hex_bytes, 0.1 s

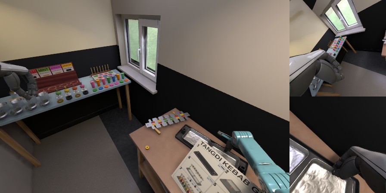R 520 710 393, -16 98 -9, 78 18 60, 0, tips 15 37 124, 21 50 125, 4 54 125. L -415 241 342, 0 100 0, 10 0 -100, 10, tips 15 -35 125, 21 -59 125, 4 -59 125. Base. Head -6 36. Camera 744, 0 59 81, 100 0 0

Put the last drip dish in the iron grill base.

800800800800800800F7D7FC7E9804800800800800817800800800800800800800E5B800800800800800800800800800800800800800800
